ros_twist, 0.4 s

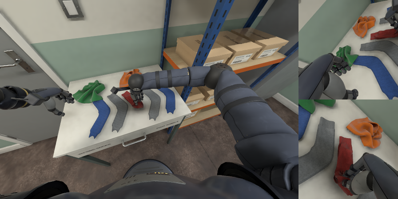R 502 44 854, -22 -6 -97, 95 21 -23, 0, tips 14 37 125, 21 51 126, 3 53 125, -13 47 121, -28 49 110. L 400 336 993, 0 0 -100, -99 15 0, 50, tips 15 -14 125, 21 -79 126, 3 -79 125, -13 -80 122, -28 -82 109. Base. Head -5 52. Camera 125 -6 1358, 61 -5 -79, -9 -100 0

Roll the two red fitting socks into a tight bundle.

right_twist: {linear: {x: 0.069, y: 0.010, z: 0.014}, angular: {x: -0.10, y: 0.36, z: 0.37}}
right_gripper: {position: 0.000}
right_thumb: {thumb_x: 0.000, thumb_y: 0.000, thumb_z: 0.000}
right_index: {index_x: 0.000, index_y: 0.000, index_z: 0.000}
right_middle: {middle_x: 0.000, middle_y: 0.000, middle_z: 0.000}
right_ring: {ring_x: 0.000, ring_y: 0.000, ring_z: 0.000}
right_little: {little_x: 0.000, little_y: 0.000, little_z: 0.000}
left_twist: {linear: {x: 0.000, y: 0.000, z: 0.000}, angular: {x: 0.00, y: 0.00, z: 0.00}}
left_gripper: {position: 0.050}
left_thumb: {thumb_x: 0.000, thumb_y: 0.000, thumb_z: 0.000}
left_index: {index_x: 0.000, index_y: 0.000, index_z: 0.000}
left_middle: {middle_x: 0.000, middle_y: 0.000, middle_z: 0.000}
left_ring: {ring_x: 0.000, ring_y: 0.000, ring_z: 0.000}
left_little: {little_x: 0.000, little_y: 0.000, little_z: 0.000}
cmd_vel: {linear: {x: 0.000, y: 0.000}, angular: {z: 0.000}}
head: {pan: 0.00, tilt: 0.00}
